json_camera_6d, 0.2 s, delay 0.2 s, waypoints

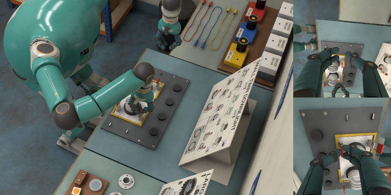R -23 49 1560, -7 58 81, -91 -37 19, 0, tips 0 -8 144, 12 7 146, -12 7 146. L 87 -214 1643, -2 59 81, 92 32 -22, 14, tips 0 16 145, 12 -15 147, -12 -14 147. Base. Camera 1347, 2 -59 -81
{"right": {"position": [-0.023, 0.049, 1.560], "rotation": [-0.415, 0.726, -0.548, -0.908, -0.374, 0.190], "gripper": 0.000, "thumb": [0.000, -0.008, 0.144], "index": [0.012, 0.007, 0.146], "middle": [-0.012, 0.007, 0.146]}, "left": {"position": [0.087, -0.214, 1.643], "rotation": [0.390, -0.740, 0.548, 0.921, 0.325, -0.216], "gripper": 0.014, "thumb": [0.000, 0.016, 0.145], "index": [0.012, -0.015, 0.147], "middle": [-0.012, -0.014, 0.147]}, "base": [0.000, 0.000, 0.000]}

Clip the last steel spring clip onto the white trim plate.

{"right": {"position": [-0.023, 0.057, 1.570], "rotation": [-0.423, 0.722, -0.547, -0.903, -0.384, 0.192], "gripper": 0.000, "thumb": [0.000, 0.017, 0.129], "index": [0.012, -0.013, 0.136], "middle": [-0.012, -0.013, 0.135]}, "left": {"position": [0.088, -0.213, 1.643], "rotation": [0.390, -0.740, 0.548, 0.921, 0.325, -0.215], "gripper": 0.014, "thumb": [0.000, 0.015, 0.146], "index": [0.012, -0.014, 0.147], "middle": [-0.012, -0.014, 0.147]}, "base": [0.000, 0.000, 0.000]}
